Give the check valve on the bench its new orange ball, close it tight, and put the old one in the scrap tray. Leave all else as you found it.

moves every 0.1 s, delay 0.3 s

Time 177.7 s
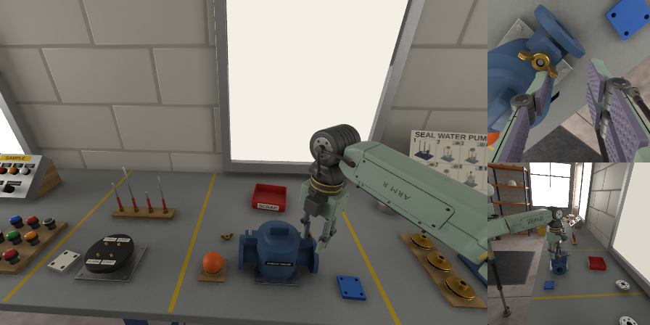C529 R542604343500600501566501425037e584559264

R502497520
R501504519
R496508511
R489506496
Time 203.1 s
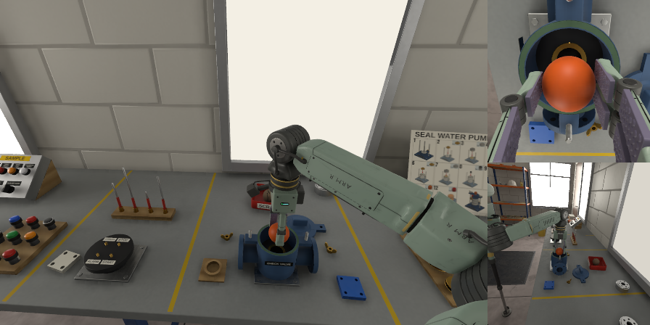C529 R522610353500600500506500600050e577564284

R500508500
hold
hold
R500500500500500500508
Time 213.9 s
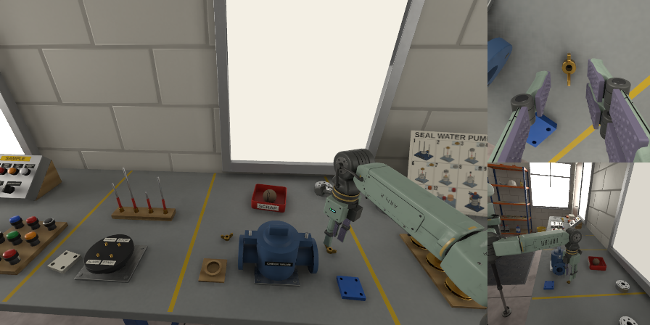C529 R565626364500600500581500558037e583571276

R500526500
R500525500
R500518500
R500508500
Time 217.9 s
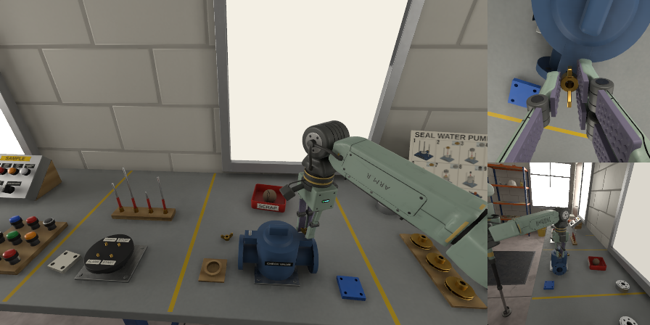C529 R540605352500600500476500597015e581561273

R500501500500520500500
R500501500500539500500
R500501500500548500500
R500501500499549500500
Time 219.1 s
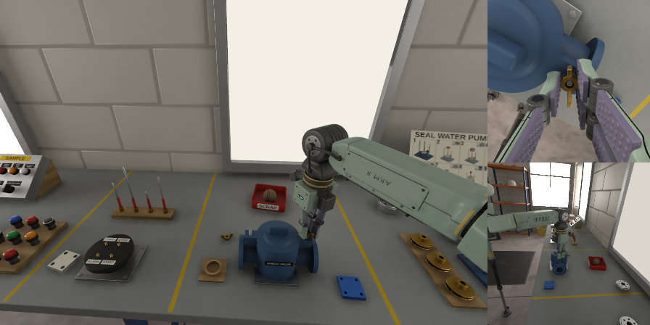C529 R540606352500600501593500537015e579552270

hold
R500499500
hold
R500499501
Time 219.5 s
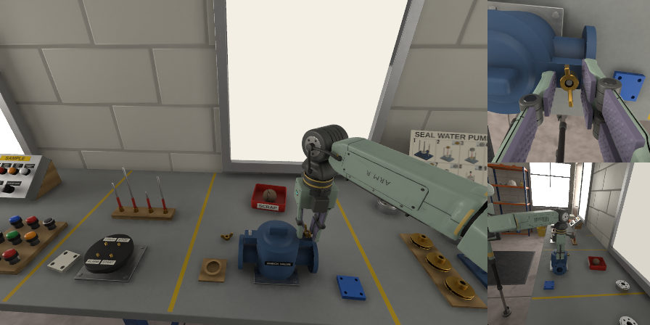C529 R540607352500600500600500502030e579552270

R502495503
R506491506
R517492511
R526497514
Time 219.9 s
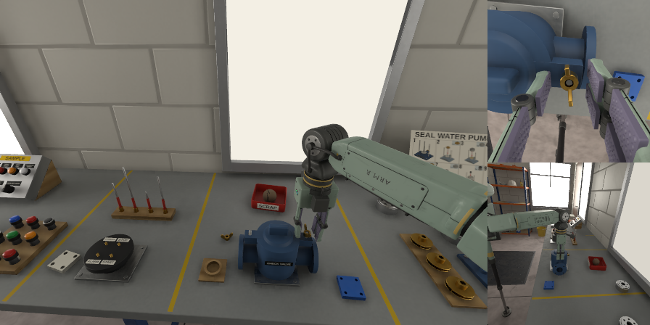C529 R540606352500600500600500503036e579552271

R524500503
R517500492
R503497491
R492493496
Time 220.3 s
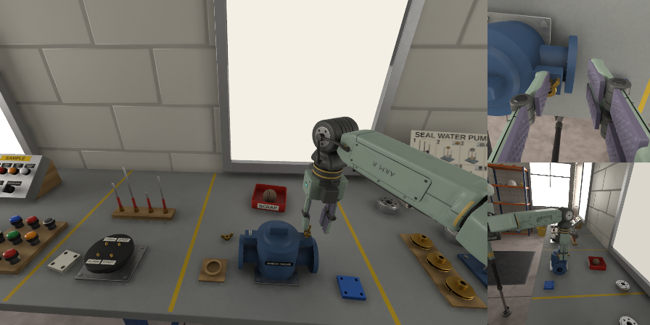C529 R547604356499600500600501503037e579552272

R486494492
R486498485
R487504486
R488507496
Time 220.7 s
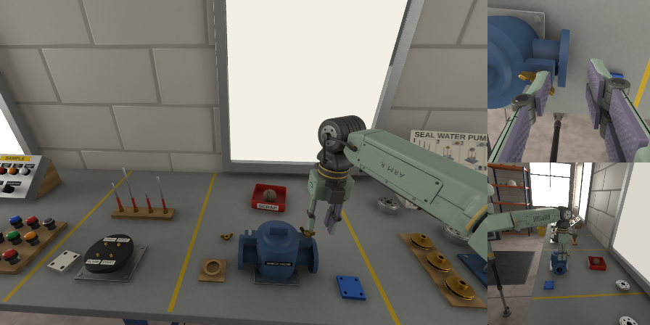C529 R547602353499600500600501503036e579551269

R493507510
R500503521
R512500521
R521500514
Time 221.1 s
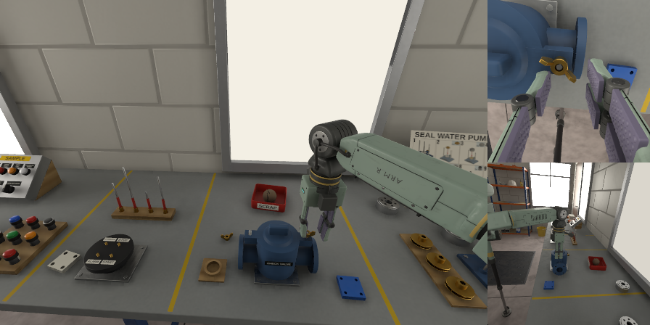C529 R542604350500600500600500503036e580551267

R521500499
R516500489
R503496490
R492492496
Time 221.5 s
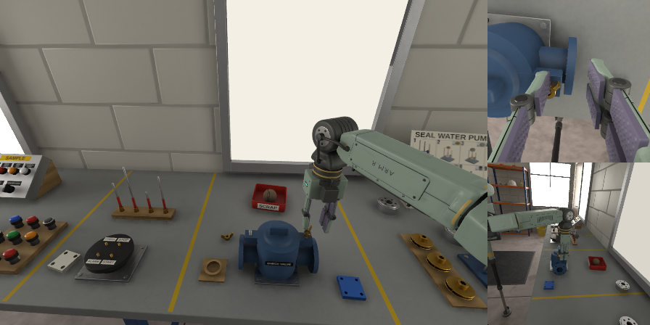C529 R547604356499600499600501503037e579552273

R486494492
R487499485
R488504487
R489507495
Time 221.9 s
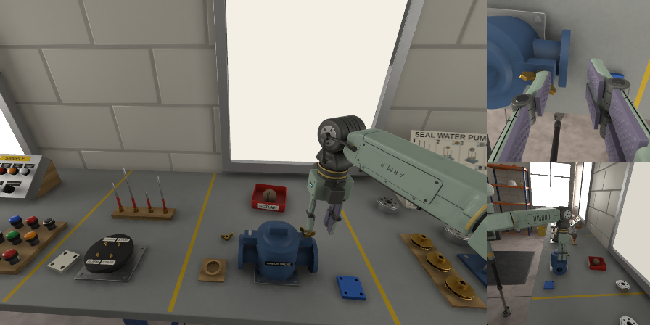C529 R547602353500600500600500503036e579551269

R493507510
R500503521
R511500521
R521500513
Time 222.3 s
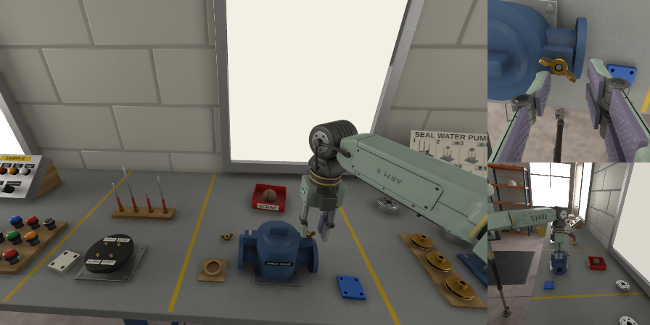C529 R542604349500600500600500503036e580550267

R521500499
R516500489
R503496490
R492492496
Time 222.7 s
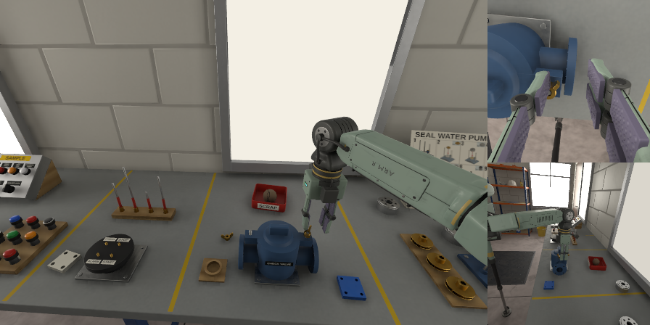C529 R547604356499600500600501503037e579552273

R486493491
R486499485
R488505487
R489508495e502505501
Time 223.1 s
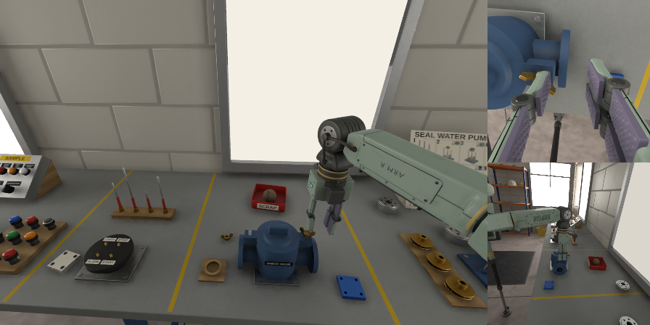C529 R547602353499600500600501503036e579551269

R494506510
R500502521
R511500521
R521500514
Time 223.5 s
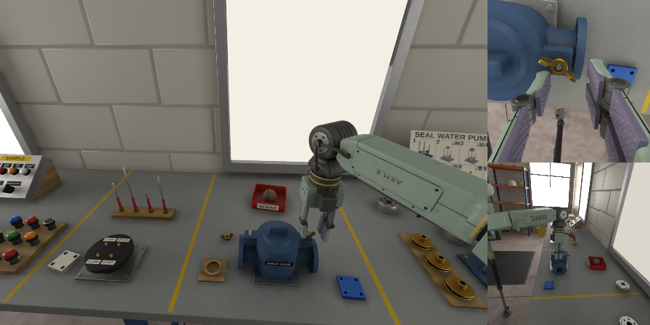C529 R542604350500600500600500503036e580551267

R521500499
R515500489
R503496491
R492492496
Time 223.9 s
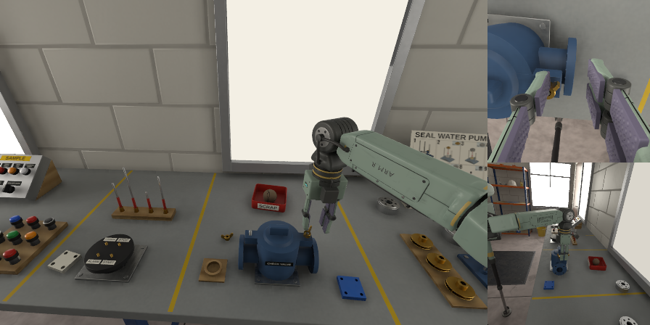C529 R548604356499600499600501503037e579553273

R486493491
R486498484
R488504487
R489508496
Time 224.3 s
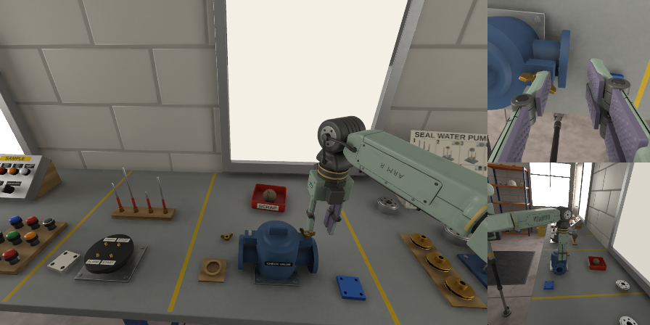C529 R547602353499600500600501503036e580552270

R493507510
R500502521
R512500521
R521500513
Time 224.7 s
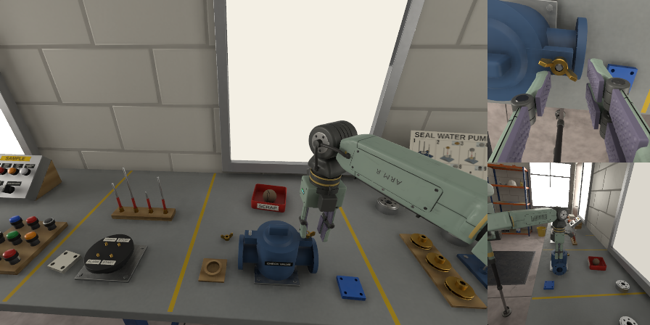C529 R542604350500600500600500503036e580551267

R520500499
R515500489
R503496490
R492492496
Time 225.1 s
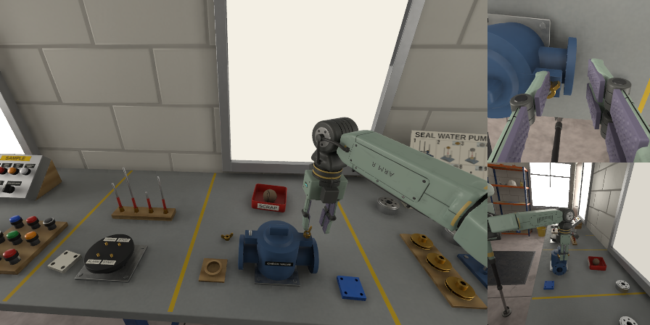C529 R547604356499600500600501503037e579553273

R487493492
R487498485
R492500487
hold
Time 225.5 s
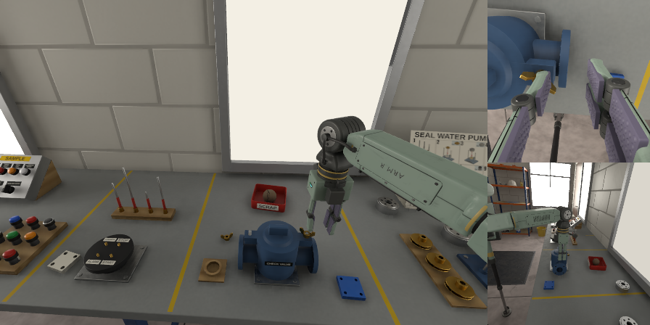C529 R547602353499600500600501503036e580552269

hold
hold
R495504499
R491508500
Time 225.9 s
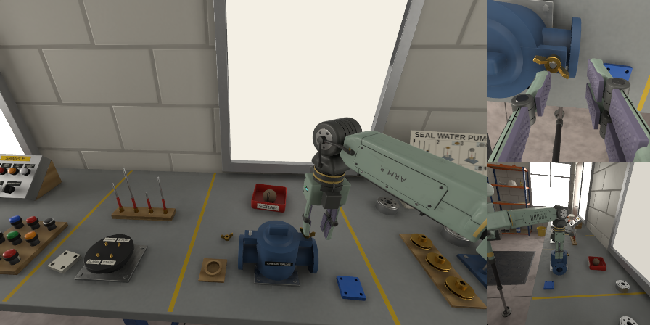C529 R545602349500600500600500503036e580551267

R494507510
R500502521
R511500521
R521500514
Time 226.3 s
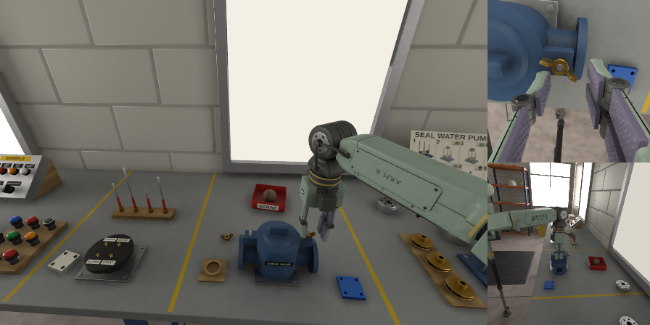C529 R542604350500600500600500503036e580551267

R522500499
R516499489
R502496490
R491492496
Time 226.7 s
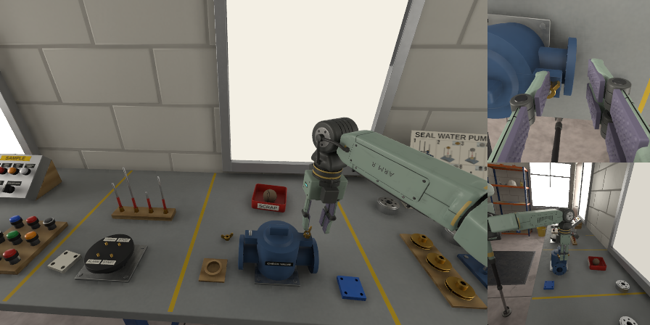C529 R548604356499600500600501503037e579552273

R486493492
R486498485
R488504486
R489508495
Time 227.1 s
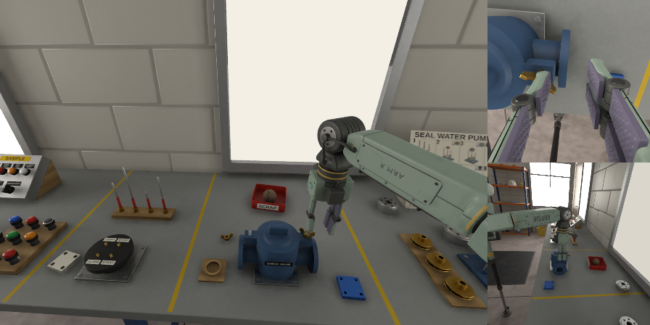C529 R547602353500600500600500503036e579552269

R493507510
R500503521
R512500521
R521500514
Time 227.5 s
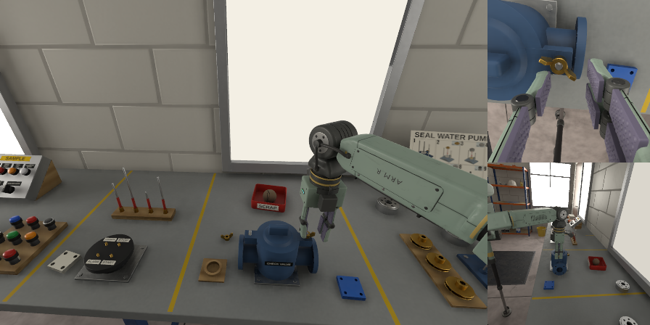C529 R542604349500600500600500503036e580551267

R521500500
R516499490
R503496490
R492492495
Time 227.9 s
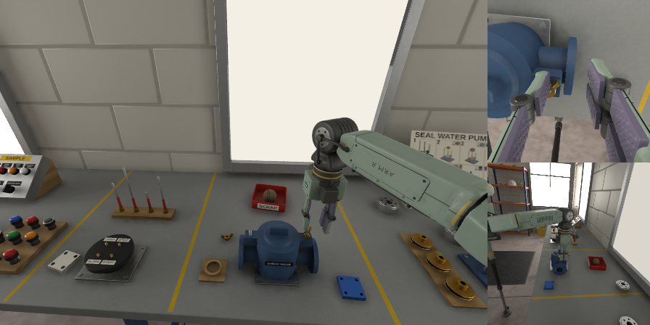C529 R547604356499600500600501503037e579552273

R486493491
R486498485
R487505487
R489508496
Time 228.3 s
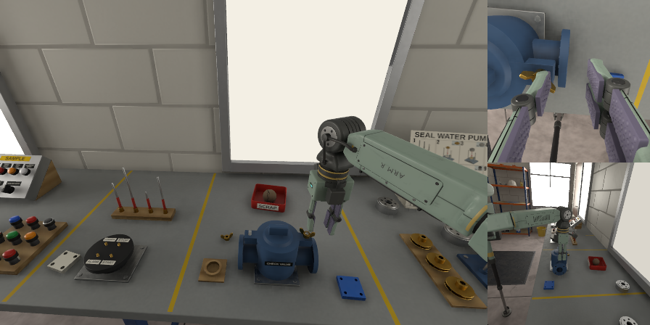C529 R547602353499600500600501503036e579551269

R495506510
R501502521
R504501519
R505501510
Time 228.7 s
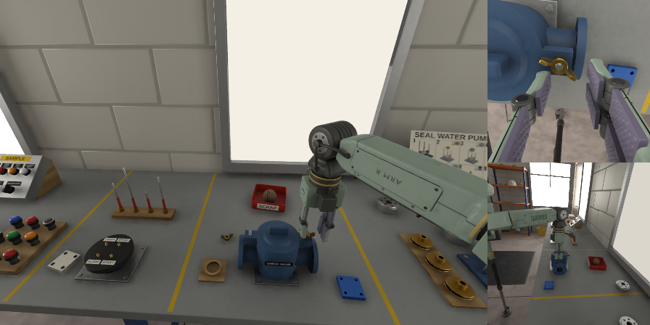C529 R542604350500600500600500503036e580551267

R497500497
R488500489
R489505489
R496510494
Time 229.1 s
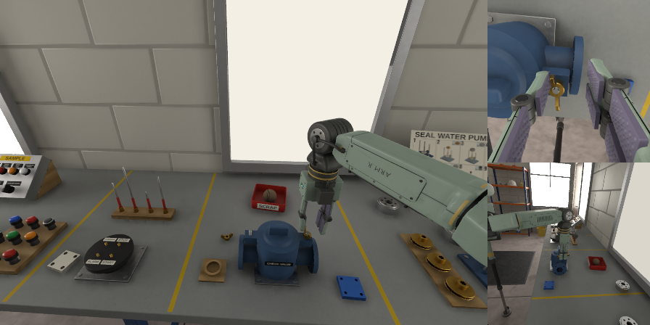C529 R544605355499600500600501503036e578552273

R500509499
hold
hold
R500500499500500500463
